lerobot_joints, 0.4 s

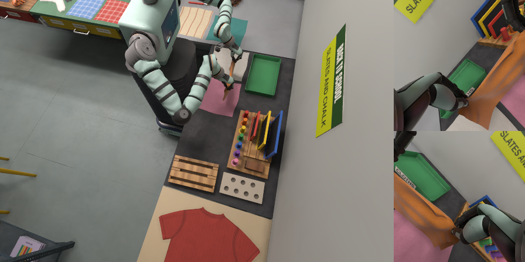R joints 48 42 -59 126 64 -118 119, 407 -100 157, 0 -1 -100, 100 -3 0, 0, tips 15 37 102, 17 50 105, 4 45 105. L joints 48 40 -59 125 63 -116 116, 410 93 156, 0 0 -100, -100 2 0, 0, tips 14 -33 105, 18 -41 105, 3 -38 103. Torso joints 324. Base. Camera 470 -706 1049, -16 32 -93, 96 29 -6
{"right_j1.pos": 47.5, "right_j2.pos": 42.2, "right_j3.pos": -59.3, "right_j4.pos": 126.4, "right_j5.pos": 63.7, "right_j6.pos": -117.8, "right_j7.pos": 119.5, "right_grip.pos": 0, "right_thumb_x.pos": 15.4, "right_thumb_y.pos": 37.0, "right_thumb_z.pos": 102.1, "right_index_x.pos": 17.3, "right_index_y.pos": 50.4, "right_index_z.pos": 104.8, "right_middle_x.pos": 4.4, "right_middle_y.pos": 45.4, "right_middle_z.pos": 105.5, "left_j1.pos": 48.1, "left_j2.pos": 40.2, "left_j3.pos": -59.3, "left_j4.pos": 124.7, "left_j5.pos": 62.7, "left_j6.pos": -116.2, "left_j7.pos": 115.8, "left_grip.pos": 0, "left_thumb_x.pos": 13.7, "left_thumb_y.pos": -32.7, "left_thumb_z.pos": 105.1, "left_index_x.pos": 18.2, "left_index_y.pos": -41.4, "left_index_z.pos": 105.3, "left_middle_x.pos": 3.3, "left_middle_y.pos": -38.4, "left_middle_z.pos": 103.2, "t1.pos": 323.7, "forward.pos": 0.0, "left.pos": 0.0, "turn_left.pos": 0.0}

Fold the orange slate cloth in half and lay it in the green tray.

{"right_j1.pos": 47.2, "right_j2.pos": 43.0, "right_j3.pos": -59.0, "right_j4.pos": 126.8, "right_j5.pos": 63.3, "right_j6.pos": -117.0, "right_j7.pos": 119.0, "right_grip.pos": 0, "right_thumb_x.pos": 18.1, "right_thumb_y.pos": 66.8, "right_thumb_z.pos": 83.0, "right_index_x.pos": 16.4, "right_index_y.pos": 26.5, "right_index_z.pos": 92.6, "right_middle_x.pos": 4.4, "right_middle_y.pos": 31.7, "right_middle_z.pos": 97.7, "left_j1.pos": 48.4, "left_j2.pos": 39.5, "left_j3.pos": -59.5, "left_j4.pos": 124.4, "left_j5.pos": 63.0, "left_j6.pos": -117.1, "left_j7.pos": 116.4, "left_grip.pos": 0, "left_thumb_x.pos": 19.0, "left_thumb_y.pos": -71.8, "left_thumb_z.pos": 80.5, "left_index_x.pos": 13.8, "left_index_y.pos": -14.3, "left_index_z.pos": 88.2, "left_middle_x.pos": 4.0, "left_middle_y.pos": -29.0, "left_middle_z.pos": 97.4, "t1.pos": 323.7, "forward.pos": 3.2, "left.pos": 56.4, "turn_left.pos": 0.0}
